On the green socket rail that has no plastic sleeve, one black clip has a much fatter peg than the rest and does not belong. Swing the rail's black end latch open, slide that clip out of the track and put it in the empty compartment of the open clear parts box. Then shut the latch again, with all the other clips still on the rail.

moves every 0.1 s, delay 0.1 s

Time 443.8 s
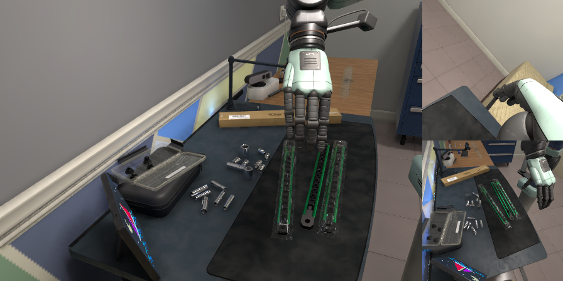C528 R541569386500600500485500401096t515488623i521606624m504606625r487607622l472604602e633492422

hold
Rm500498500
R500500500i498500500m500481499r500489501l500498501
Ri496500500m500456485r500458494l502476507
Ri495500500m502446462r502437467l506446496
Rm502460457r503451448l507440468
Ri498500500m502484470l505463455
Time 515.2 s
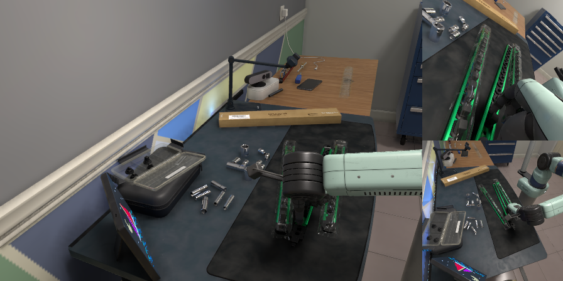C528 R546634407504599511544488589023t515520624i516573625m507544574r490540566l479539559e621565340

Rt504471497i498538495
Rt504479498i497537495
Rt504485498
Rt503492499i498535495
Rt503495499
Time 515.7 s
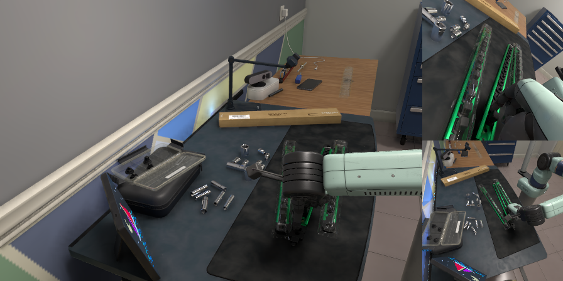C528 R545634406504599511543489590040t517505623i515577625m507544574r490540566l479539559e621565340

Rt503498499
Rt503498499
Rt502496500
Rt502492501i499526495
Rt501490501i499523495
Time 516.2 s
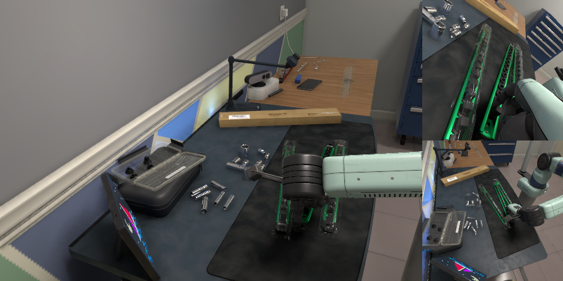C528 R546635406504599511543488589034t519516621i514588625m507544574r490540566l479539559e621566340

Rt499489502i499519496
Ri499516497
Rt499488502i500513498
Ri500511499
Ri500509499
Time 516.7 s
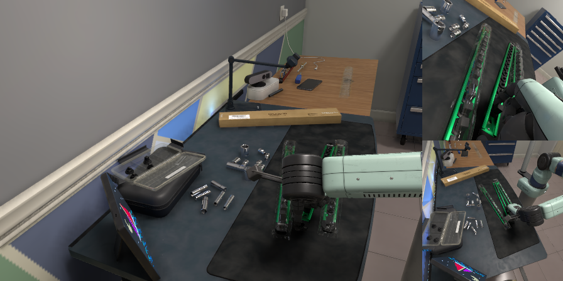C528 R546635406504599511544488589033t519519620i514590625m507544574r490540566l479539559e621566340

Rt500488502i500507499
Rt500489502i500505499
Ri500503500
Rt500491502i501501500
Ri501500500
Ri501498501
Rt500493503i501496501
Ri501495501
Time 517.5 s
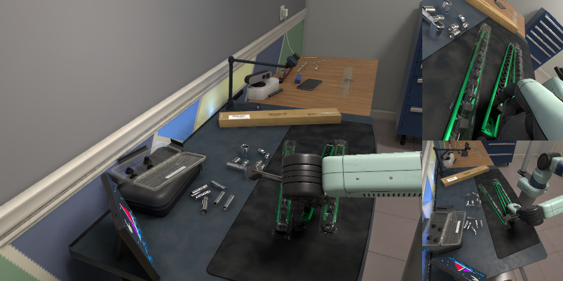C528 R546635407504599511544488589033t519518620i514588626m507544574r490540566l479539559e621566340

Rt500494503i501494500
Rt499495503i501492500
Ri501491500
Rt498494503i501490500
Ri501488500
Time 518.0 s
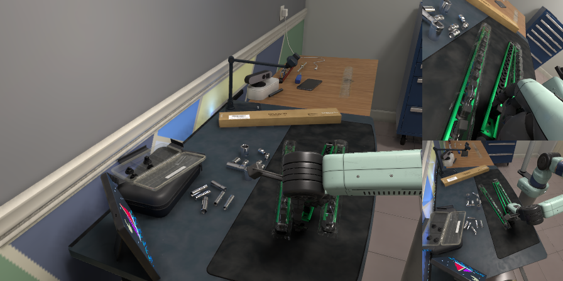C528 R546635407504599510544489589032t519518622i515587626m507544574r490540566l479539559e621565340

Rt497497502i501494500
R502509499t498512500i502483499m500500498r500500498l500500499
R502504500t499525496i503470496m500500497r500500497l500500497
R503499502501500498500t500532492i504463492m500500497r500500497l501500497
R502494502t500520495i503470494m500500497r500500497
